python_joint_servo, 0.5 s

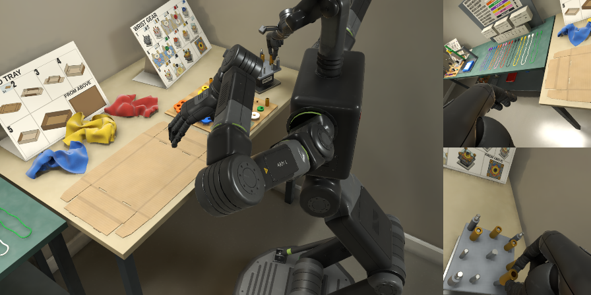R joints 35 121 -68 114 58 -39 82, 252 -639 148, -1 0 -100, 57 -82 0, 3, tips 16 33 124, 16 58 126, 7 45 65, -10 42 58, -21 41 52. L joints 139 63 -86 140 -78 107 -87, 276 239 387, 0 1 -100, -94 -34 0, 96, tips 15 12 123, 21 -106 124, 4 -106 125, -13 -107 122, -28 -104 102. Torso joints 324. Base. Camera -34 1056 1069, 23 -74 -64, -96 -27 -3
right.servo_j([0.609, 2.112, -1.180, 1.987, 1.008, -0.672, 1.438])
right.gripper.move(0.003)
right.move_thumb(0.016, 0.033, 0.124)
right.move_index(0.016, 0.058, 0.126)
right.move_middle(0.007, 0.045, 0.065)
right.move_ring(-0.010, 0.042, 0.058)
right.move_little(-0.021, 0.041, 0.052)
left.servo_j([2.418, 1.108, -1.497, 2.447, -1.354, 1.871, -1.515])
left.gripper.move(0.096)
left.move_thumb(0.015, 0.012, 0.123)
left.move_index(0.021, -0.106, 0.124)
left.move_middle(0.004, -0.106, 0.125)
left.move_ring(-0.013, -0.107, 0.122)
left.move_little(-0.028, -0.104, 0.102)
torso.move(0.324)
base.move(0.000, 0.000, 0.000)

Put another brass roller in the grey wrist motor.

right.servo_j([0.687, 2.117, -1.288, 2.011, 0.851, -0.609, 1.563])
right.gripper.move(0.000)
right.move_thumb(0.016, 0.040, 0.122)
right.move_index(0.017, 0.052, 0.124)
right.move_ring(-0.010, 0.042, 0.057)
